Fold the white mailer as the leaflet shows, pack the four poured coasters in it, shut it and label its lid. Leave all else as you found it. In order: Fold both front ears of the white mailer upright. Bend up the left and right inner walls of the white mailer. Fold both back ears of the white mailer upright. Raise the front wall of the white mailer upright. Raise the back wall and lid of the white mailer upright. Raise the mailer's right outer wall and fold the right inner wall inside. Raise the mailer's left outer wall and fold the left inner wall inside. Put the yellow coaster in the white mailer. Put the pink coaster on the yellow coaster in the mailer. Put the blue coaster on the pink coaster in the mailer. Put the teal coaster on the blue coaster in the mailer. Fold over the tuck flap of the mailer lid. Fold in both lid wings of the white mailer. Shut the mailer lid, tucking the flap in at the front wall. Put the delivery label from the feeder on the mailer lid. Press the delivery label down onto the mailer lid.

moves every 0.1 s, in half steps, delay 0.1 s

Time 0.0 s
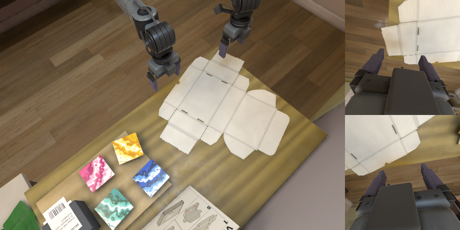C566 R484668357500600500424500435094e436620434 L549669394500600500424500435094e534613483

hold
B501497502
B504489506
B507478512
B511468518
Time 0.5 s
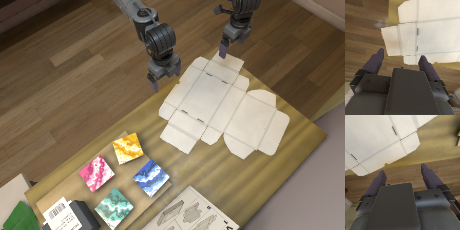C566 R484668355500600500425500434094e436620432 L549669392500600500425500434094e533613482

B515459523
B518451527
B520445530
B522441533
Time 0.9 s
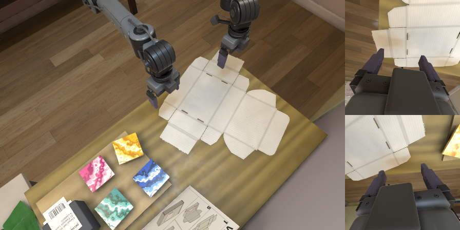C566 R484668338500600500430500429094e430620413 L546669380500600500430500429094e524613470

B523439534
B523439535
B522441534
B520445531
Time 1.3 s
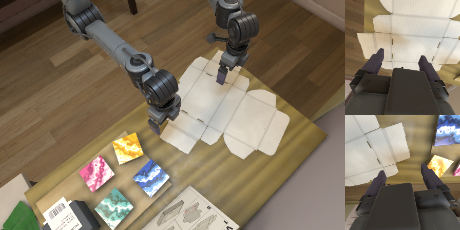C566 R486668314500600500438500422094e424620384 L542669362500600500438500422094e512613450

B518450528
B515457524
B512466519
B509476514
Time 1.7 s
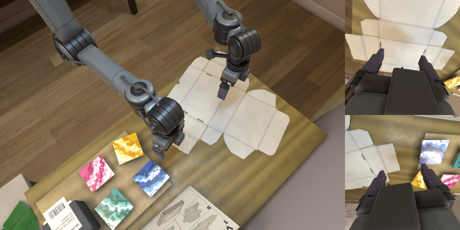C566 R488668296500600500444500417094e422620359 L541669348500600500444500417094e503613432

B505486508
hold
hold
hold
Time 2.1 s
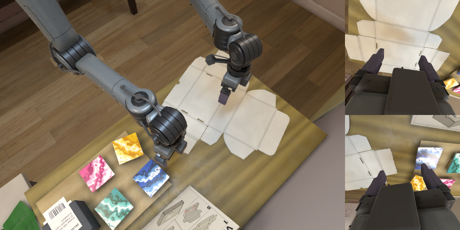C566 R490668292500600500446500416094e422620351 L541669345500600500446500416094e501613426

hold
hold
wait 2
L503500499
L510498498498500495500
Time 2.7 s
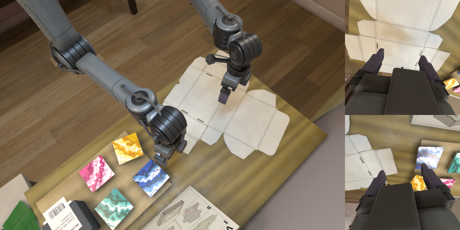C566 R490668292500600500446500416094e422620351 L541669345500600500446500416094e501613427

L520494497496500487500
L530492495494498481500
L538488493491500477500
L540486489489500474500e541500533
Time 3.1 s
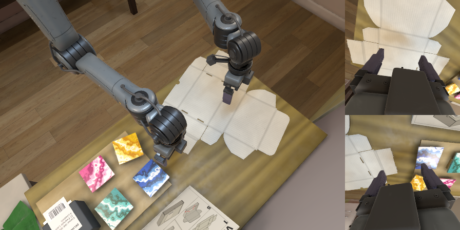C566 R490668292500600500446500416094e422620351 L546668344511599497447503415094e504614429

L534488491485502472500e550498542
L528490494482504475500e554496548
L516494499480508478500e556492552
L502502510481510485500e558488557
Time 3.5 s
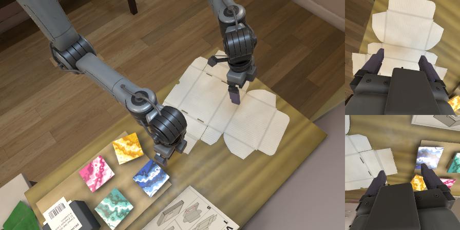C566 R490668292500600500446500416094e422620351 L553665343530594485446504416094e514613437

L485514524483510493500e557482559
L472526542488510501500e558478562
L462538564494510508500e557474564
L457546586501510516500e552470564
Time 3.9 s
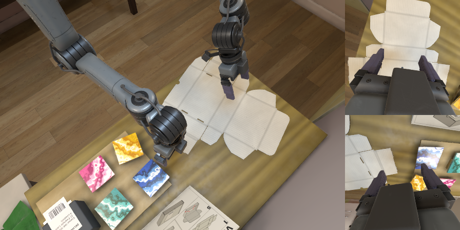C566 R490668292500600500446500416094e422620351 L549669349533590472439497421094e528609450

L453552606508506520500e548466564
L453550624513500523500e543464561
L455546637519498524500e537464558
L461538640524494524500e530464550
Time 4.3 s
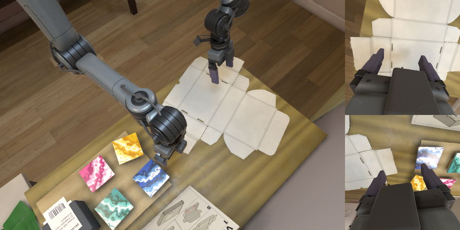C566 R490668292500600500446500416094e422620351 L539680374518596477438493422094e539602465

L468530634525492522500e525466543
L473520621525490517500e519472537
L480512603520490513500e515478528
L485506576517494511500e512482520
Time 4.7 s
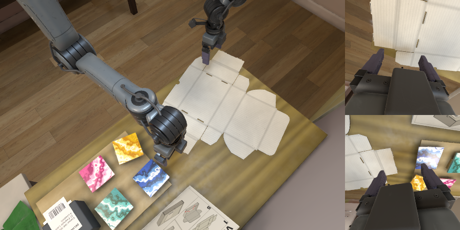C566 R490668292500600500446500416094e422620351 L532685402505600495444499417094e544595475

L491504547512496506500e506490510
L497500519e503496504
L497500505
hold
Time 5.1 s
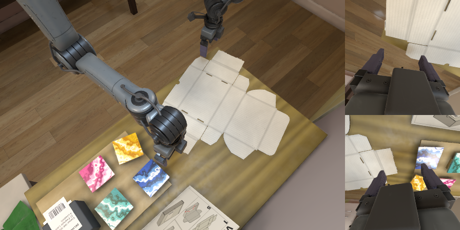C566 R490668292500600500446500416094e422620351 L531686411502600502446503416094e546592479

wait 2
R503500499
R508496497498500499500
R521490495493500496500
R536486492489500494500
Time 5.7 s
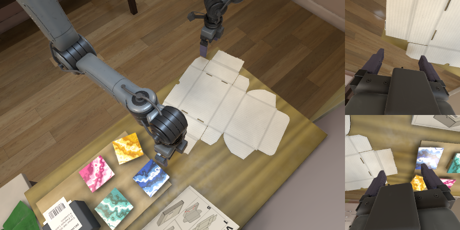C566 R490668292500600500446500416094e422620351 L531686411502600502446503416094e546592478

R548482491486500493500
R561476491482500491500
R571470494480500487500e509496466
R581466500480500483500
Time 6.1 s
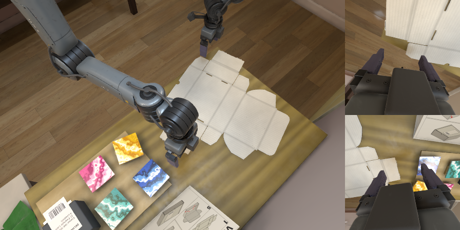C566 R501664290505599489446494416094e422620345 L530686411502600502446503416094e546592478

R586466509482500479500
R587468519483498477500
R586470529483496476500e508488446
R582476543488496476500e508486441
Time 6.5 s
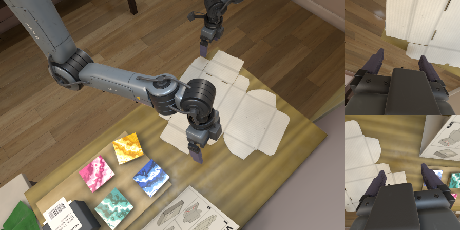C566 R517657291517595476445489417094e424618335 L531686411502600502446503416094e546592478

R569486554493494474500e506482442
R556498565499494477500e503480443
R538510570503492481500e503476443
R517526570510492485500e501472442
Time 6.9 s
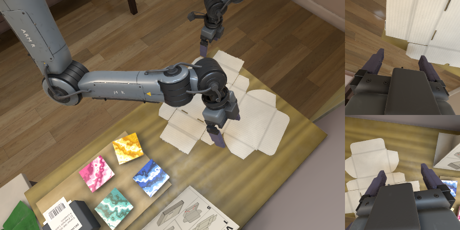C566 R534653303537588469446493416094e425614321 L530686411502600502446503416094e546592478

R496540572514492491500e498470443
R474548579516490499500e501470446
R454552584519486508500e501470451
R430558574519488515500e500468453
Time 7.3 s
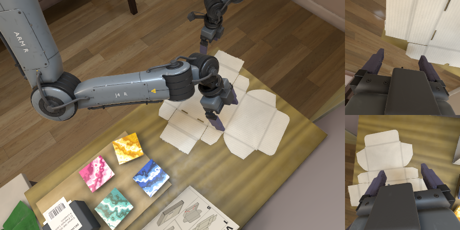C566 R535661319544587479451503413094e425607308 L531686411502600502446503416094e546592478

R409562556518492521500e499468454
R395562540517496524500e497468458
R388558525515500528500e497470462
R384550509511504531500e497472467
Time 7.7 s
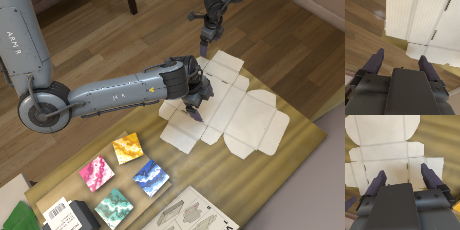C566 R519672331535593491456509411094e425600298 L530686411502600502446503416094e546592478

R387540500508506531500e499474472
R397530494505508530500e499476477
R409524488502508526500e499480481
R425518488501506521500e497484485
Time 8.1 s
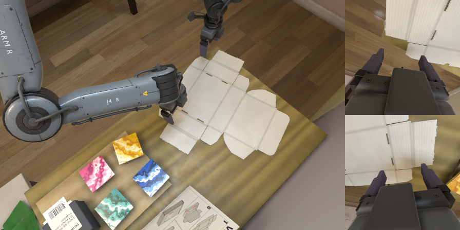C566 R492683332512599498450504414094e424594292 L531686411502600502446503416094e546592478

R444510491501506516500e498488490
R465504493501504512500e501492494
R482502495
hold
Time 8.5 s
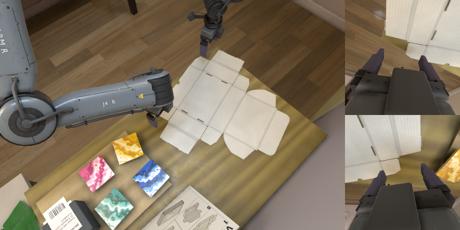C566 R479686330499600498446498416094e423591289 L531686411502600502446503416094e546592478

hold
R502500501
hold
hold
R499514502500500500460 L500514500500500500460
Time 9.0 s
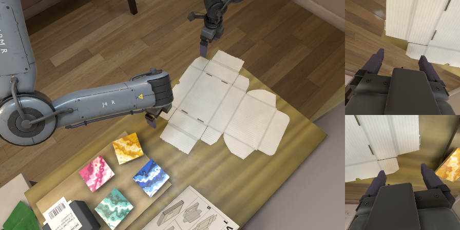C566 R478686330499600498446498416094e423591289 L531686411502600502446503416094e546592478

R499528502500502500460 L497528501500500500460
R496534503500500500460 L496532503500500500460
R497532501 L497532501
R497530501498500499460 L497532501500500500460
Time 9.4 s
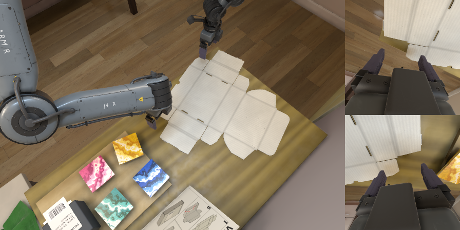C566 R478691330498600498446497416089e423593290 L530691411502600502446503416084e545593478

R496530503500502500460 L497532501500500500460
R498530504500500500460 L499530502500498500460
R499528502500500500460 L499528502500498500460
R499524502500500500469 L497522501
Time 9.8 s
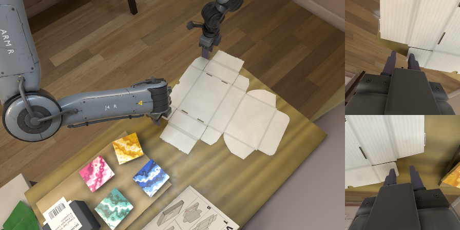C566 R478697331498600498446497416031e423595292 L530698411502600503446503416027e543595477

R498518499 L497518501
R500514500 L500516500
R500512500 L502512501
R500508500 L500508500
